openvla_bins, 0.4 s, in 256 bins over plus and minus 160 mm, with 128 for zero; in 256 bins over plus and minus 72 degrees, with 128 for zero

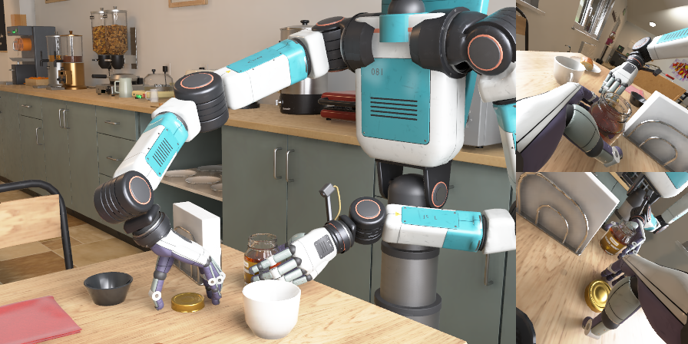R -124 219 1082, 0 98 19, 91 -8 41, 82, tips 15 -1 121, 21 95 121, 4 97 122, -12 91 120, -28 89 104. L 9 171 1163, -88 37 30, 25 -19 95, 86, tips 15 3 122, 21 -98 121, 4 -98 123, -13 -97 120, -27 -92 103. Camera 437, 0 -98 -19

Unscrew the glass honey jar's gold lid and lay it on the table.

128 123 127 128 128 128 255 128 125 129 128 132 127 128 133 128 128 137 128 128 134 125 130 128 128 128 128 128 255 128 131 128 128 126 127 128 126 128 128 123 128 127 123 125
